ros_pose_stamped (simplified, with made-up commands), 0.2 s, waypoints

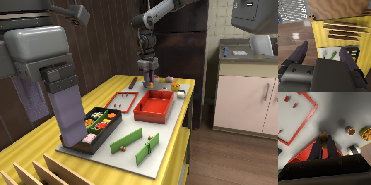R 410 -226 950, 0 -1 -100, -60 -80 1, 18. L 419 420 1151, 0 0 -100, 90 -43 0, 94. Base. Camera 244 593 1279, 24 -88 -41, -97 -23 -8
right_pose: {position: {x: 0.4102, y: -0.2257, z: 0.9497}, orientation: {x: 0.949, y: -0.315, z: 0.000, w: 0.003}}
right_gripper: {position: 0.0183}
left_pose: {position: {x: 0.4194, y: 0.4197, z: 1.1507}, orientation: {x: -0.845, y: -0.535, z: 0.000, w: 0.002}}
left_gripper: {position: 0.0940}
base: {forward: 0.0000, left: 0.0000, turn_left: 0.000}

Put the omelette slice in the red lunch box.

right_pose: {position: {x: 0.3746, y: -0.1944, z: 0.9487}, orientation: {x: 0.982, y: -0.188, z: 0.000, w: -0.001}}
right_gripper: {position: 0.0171}
left_pose: {position: {x: 0.4197, y: 0.4196, z: 1.1508}, orientation: {x: -0.845, y: -0.535, z: 0.000, w: 0.002}}
